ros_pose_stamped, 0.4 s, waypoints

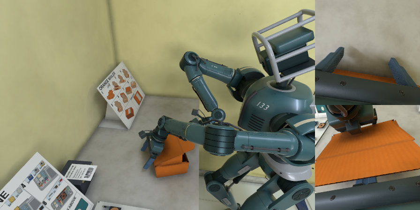R 407 -32 90, 81 10 -57, 12 -99 -1, 0. L 583 7 38, 49 5 -87, 10 -100 0, 100. Base. Camera 559 673 742, -5 -85 -53, -100 7 -2
right_pose: {position: {x: 0.4067, y: -0.0315, z: 0.0898}, orientation: {x: -0.885, y: -0.050, z: -0.461, w: 0.032}}
right_gripper: {position: 0.0000}
left_pose: {position: {x: 0.5830, y: 0.0068, z: 0.0378}, orientation: {x: -0.965, y: -0.046, z: -0.256, w: 0.012}}
left_gripper: {position: 0.1004}
base: {forward: 0.0000, left: 0.0000, turn_left: 0.000}

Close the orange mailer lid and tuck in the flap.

right_pose: {position: {x: 0.4019, y: -0.0311, z: 0.0899}, orientation: {x: -0.885, y: -0.046, z: -0.462, w: 0.030}}
left_pose: {position: {x: 0.5847, y: 0.0074, z: 0.0302}, orientation: {x: -0.963, y: -0.047, z: -0.264, w: 0.013}}
